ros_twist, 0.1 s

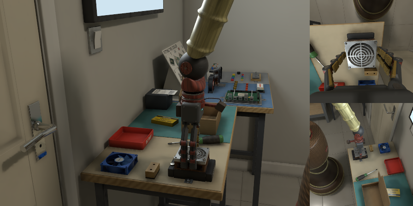R 510 -24 57, 1 -1 -100, -30 95 -1, 105. Camera 104 754 506, 54 -78 -30, -83 -56 -3

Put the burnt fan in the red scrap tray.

twist: {linear: {x: 0.000, y: 0.000, z: 0.000}, angular: {x: 0.00, y: 0.00, z: 0.00}}
gripper: {position: 0.085}
